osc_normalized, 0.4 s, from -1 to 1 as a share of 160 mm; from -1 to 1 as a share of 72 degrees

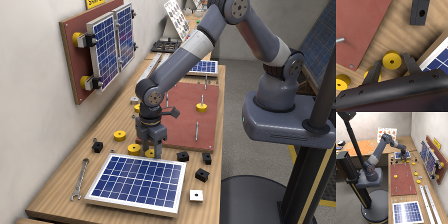R 486 340 24, 0 0 -100, -76 64 0, 58. Base. Camera 300 1013 604, 16 -84 -52, -98 -19 1

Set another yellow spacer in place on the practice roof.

[0.002, -0.003, -0.045, 0.000, 0.000, 0.000, -0.05, 0.000, 0.000, 0.000]
